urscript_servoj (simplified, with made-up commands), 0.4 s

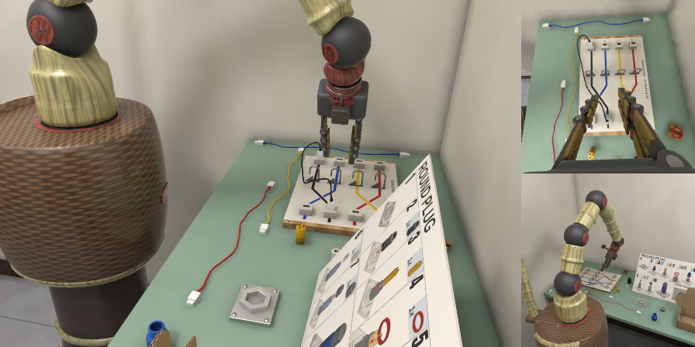R joints 13 28 20 99 42 42 54, 601 -8 153, 8 44 -89, 98 -19 0, 42. Torso joints 256. Camera 468 -887 531, -4 89 -45, 100 4 0
servoj([0.2356, 0.4819, 0.3432, 1.7363, 0.7281, 0.7405, 0.9373])
rq_move(174)
set_torso([0.256])

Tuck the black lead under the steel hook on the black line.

servoj([0.1387, 0.4584, 0.3579, 1.7809, 0.6807, 0.6514, 1.0018])
rq_move(209)
